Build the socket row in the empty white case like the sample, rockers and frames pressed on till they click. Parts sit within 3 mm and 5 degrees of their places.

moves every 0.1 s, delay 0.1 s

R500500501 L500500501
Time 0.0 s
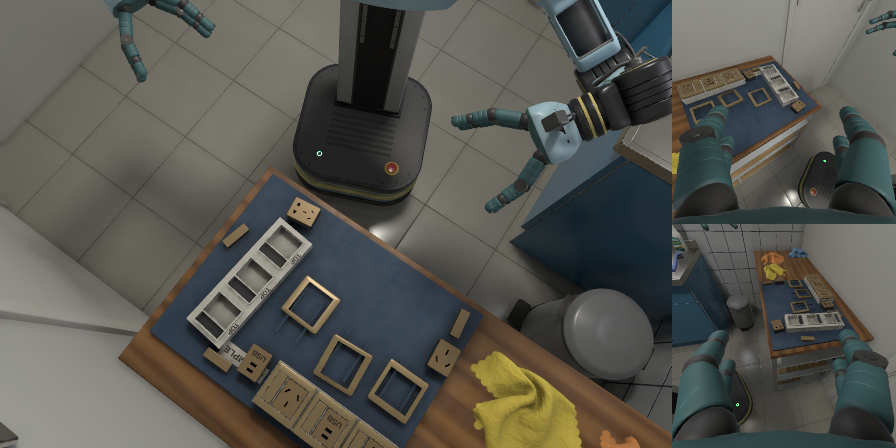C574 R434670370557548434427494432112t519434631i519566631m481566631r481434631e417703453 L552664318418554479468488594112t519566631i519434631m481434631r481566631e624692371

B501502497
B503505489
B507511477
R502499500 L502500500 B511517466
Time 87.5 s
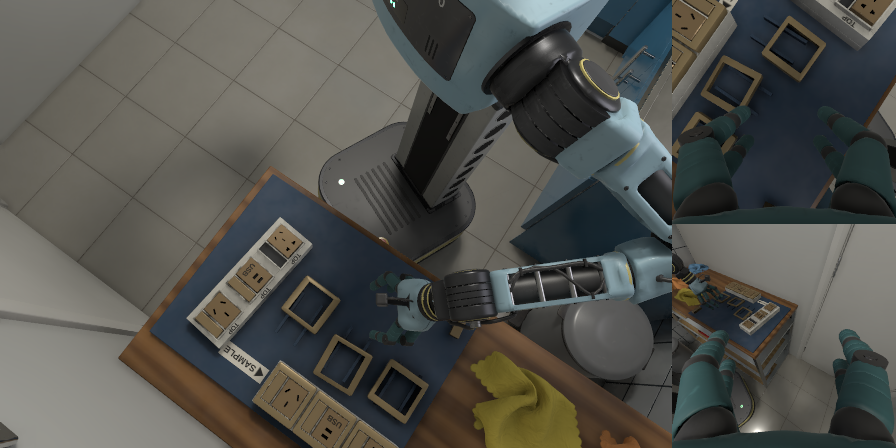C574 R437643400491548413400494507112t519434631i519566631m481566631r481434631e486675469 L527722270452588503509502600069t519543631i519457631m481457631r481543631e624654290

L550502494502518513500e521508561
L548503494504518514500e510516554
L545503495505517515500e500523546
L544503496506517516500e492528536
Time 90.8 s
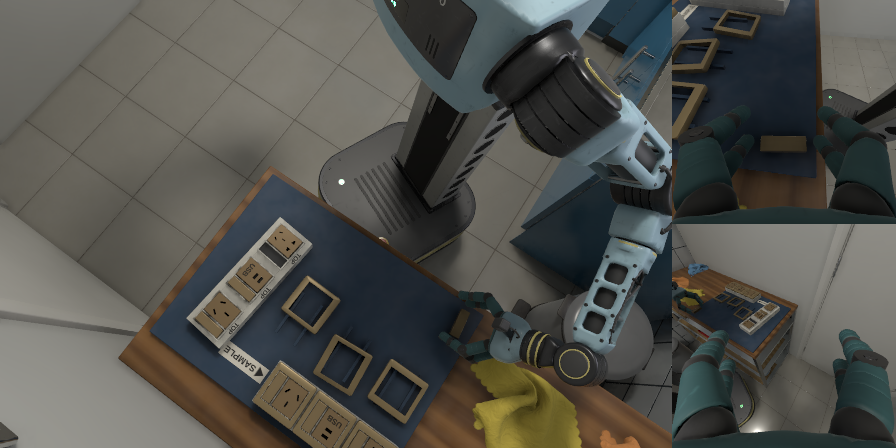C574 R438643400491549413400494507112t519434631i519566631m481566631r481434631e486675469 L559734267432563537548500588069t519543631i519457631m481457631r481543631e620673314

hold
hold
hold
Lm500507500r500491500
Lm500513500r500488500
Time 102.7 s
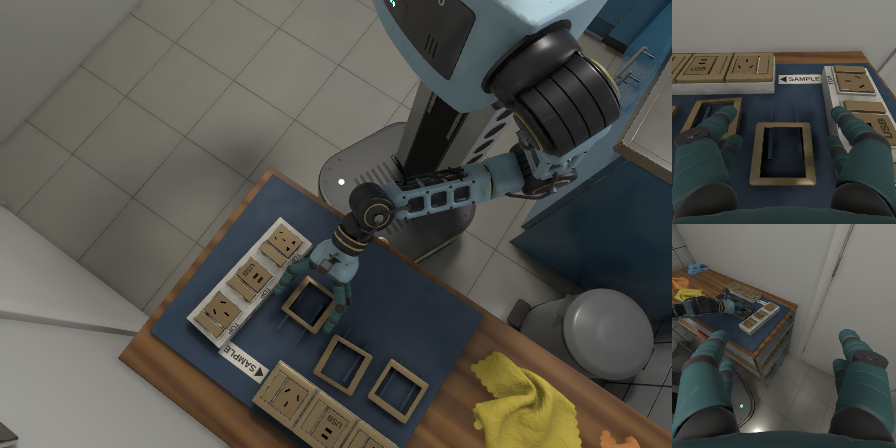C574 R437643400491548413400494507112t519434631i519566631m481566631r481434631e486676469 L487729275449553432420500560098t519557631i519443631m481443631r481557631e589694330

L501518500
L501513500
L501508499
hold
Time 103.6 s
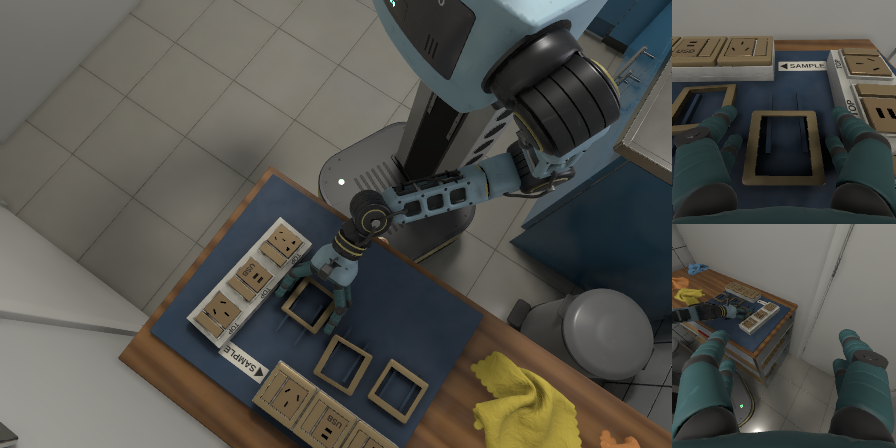C574 R437643400491548413400494507112t519434631i519566631m481566631r481434631e486676469 L488736275449554432420500560098t519557631i519443631m481445631r481555631e589694331

Lm500515501r500485501
Lm500515501r500485501
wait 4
L500490501e502500497
L499479503e502500498
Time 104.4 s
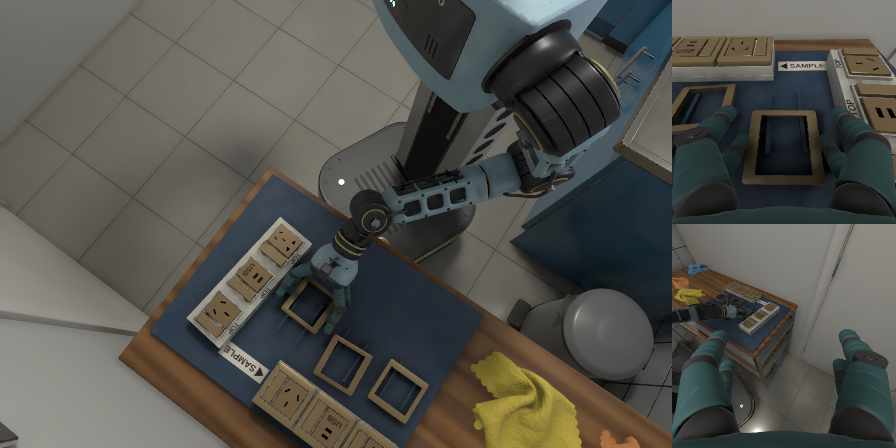C574 R437643400491548413400494507112t519434631i519566631m481566631r481434631e486676469 L488736275449554432420500560098t519557631i519443631m481452633r481548633e589694331

L494468512501500500500e499500502
L489463523502501499500
L482466534503502498500
L478474542503503498500
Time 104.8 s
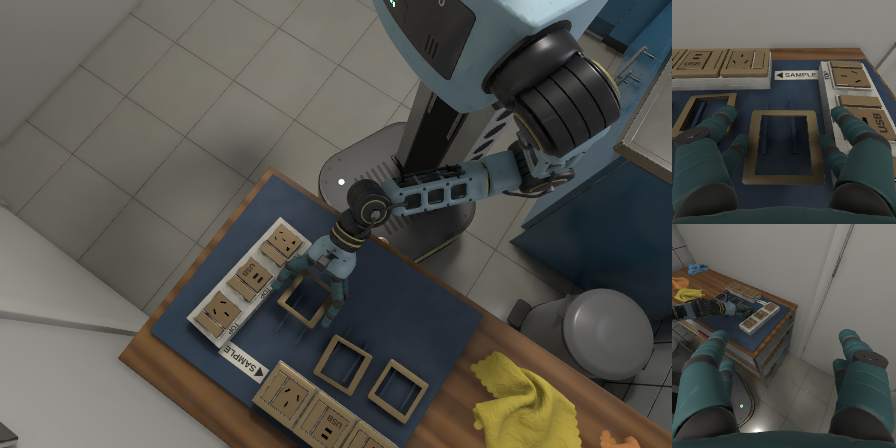C574 R437643400491548413400494507112t519434631i519566631m481566631r481434631e486676469 L485725280449555433420500561098t519557631i519443631m481452633r481548633e587694333

L475485547503504498500e479502519
L475494548503504498500e478501518
L478502542503504498500e480500514
L482508533502503498500e484499511
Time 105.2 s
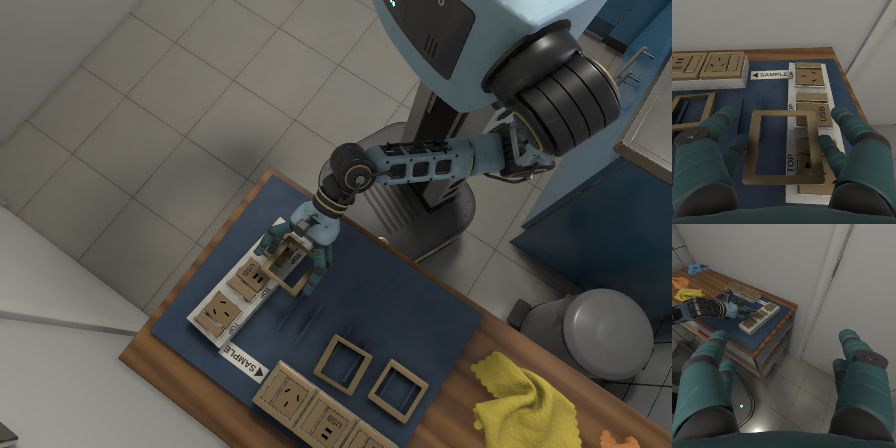C574 R437643400491548413400494508112t519434631i519566631m481566631r481434631e486676469 L477721295449559437423500564098t519557631i519443631m481452633r481548633e580694339

L489510521
L494510512501501499500
hold
hold
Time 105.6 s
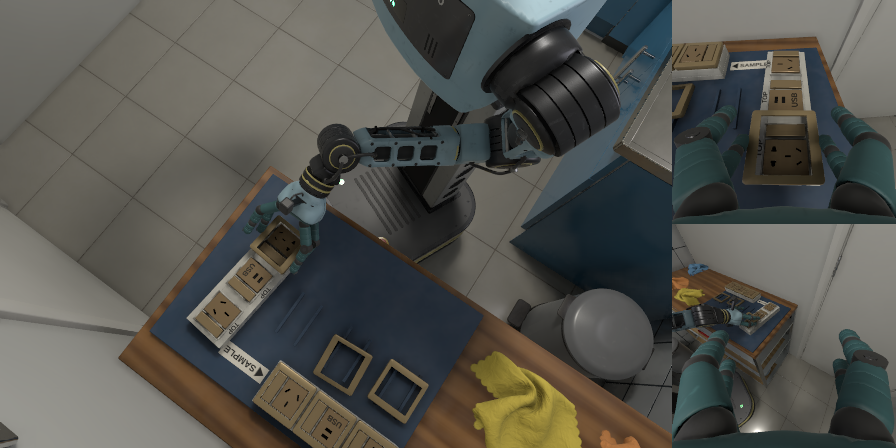C574 R437643400491548413400494508112t519434631i519566631m481566631r481434631e486675469 L472724303449560439424501565098t519557631i519443631m481452633r481548633e577694341

L501501500
hold
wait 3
L502502499
L502505499
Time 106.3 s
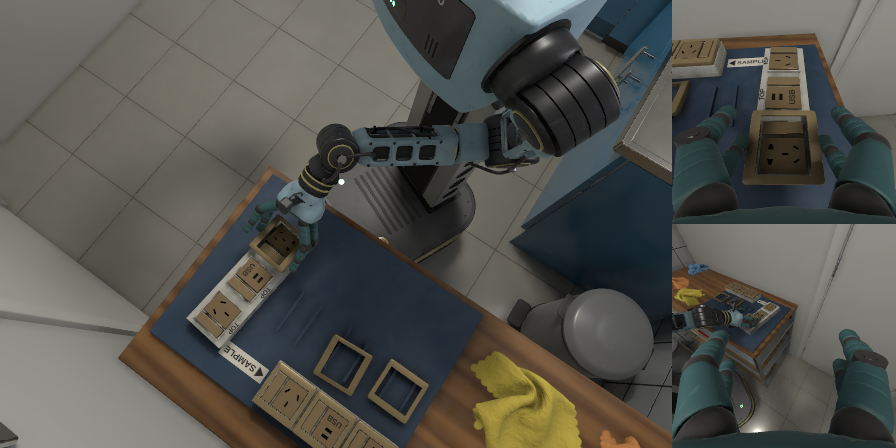C574 R437643400491548413400494507112t519434631i519566631m481566631r481434631e486675469 L472725303448561439424501565098t519557631i519443631m481452633r481548633e577694341

L502508499
L501509499
L501509499
L501507499
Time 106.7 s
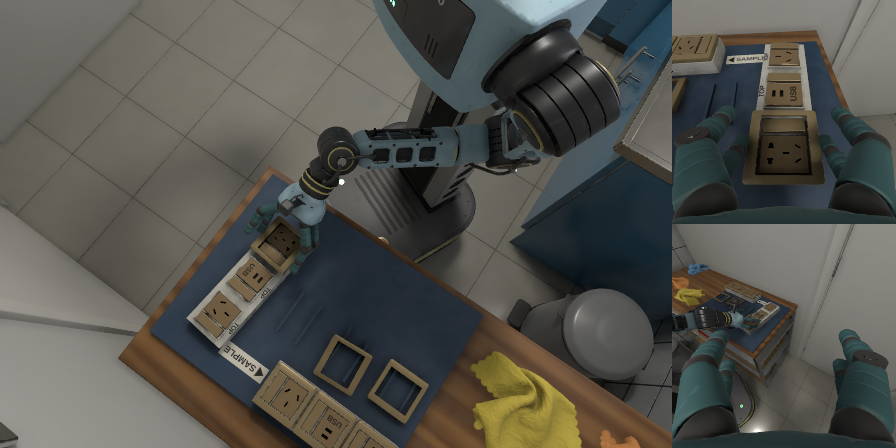C574 R437643400491548413400494507112t519434631i519566631m481566631r481434631e486675469 L473727303449561439424501565098t519557631i519443631m481452633r481548633e577694341

L501505499
L501503500
hold
hold
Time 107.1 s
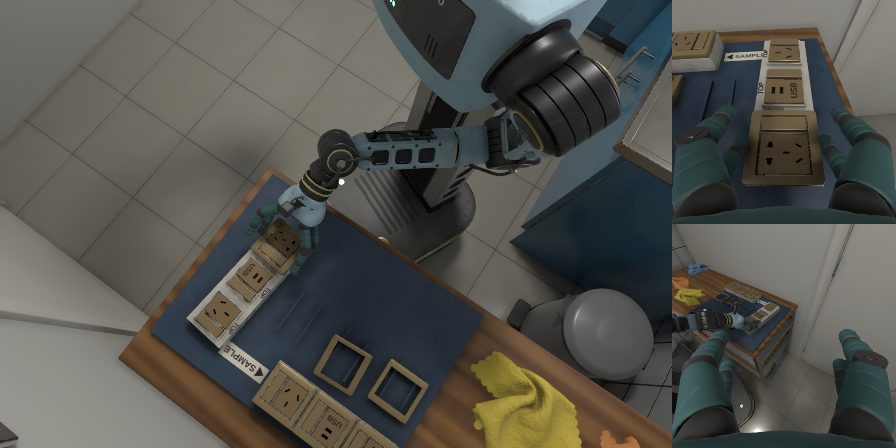C574 R437643400491548413400494507112t519434631i519566631m481566631r481434631e486675469 L472729303448561439424501565098t519557631i519443631m481452633r481548633e577694340

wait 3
Lm500495500r500506500
L501500499m500494500
Lm500494500r500506500
Lm500493499r500507499
Lm500492499r500508499
